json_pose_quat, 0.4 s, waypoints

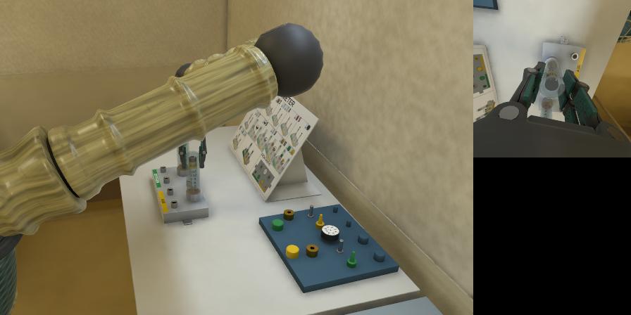R 709 -40 168, 0 1 -100, -71 70 0, 36. Base. Camera -102 -822 743, 71 54 -45, 62 -78 3
{"arm": {"position": [0.709, -0.040, 0.168], "rotation": [0.001, -0.385, 0.923, 0.002], "gripper": 0.036}, "base": [0.000, 0.000, 0.000]}

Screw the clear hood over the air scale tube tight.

{"arm": {"position": [0.709, -0.040, 0.167], "rotation": [0.002, -0.012, 1.000, 0.002], "gripper": 0.030}}
